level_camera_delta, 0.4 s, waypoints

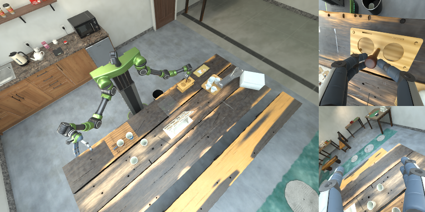R -644 1025 156, 37 51 -77, -91 37 -20, 126, tips 0 -75 146, 12 74 147, -12 74 147. L 323 1643 1321, -20 96 -19, 71 28 65, 21, tips 0 20 144, 12 -18 146, -12 -19 147. Base. Camera 1850, -6 89 46, 100 6 0

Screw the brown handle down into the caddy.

R501500500t500500500i500500500m500500500 L500502500500501500502t500501500i500499500m500500499 B500500500
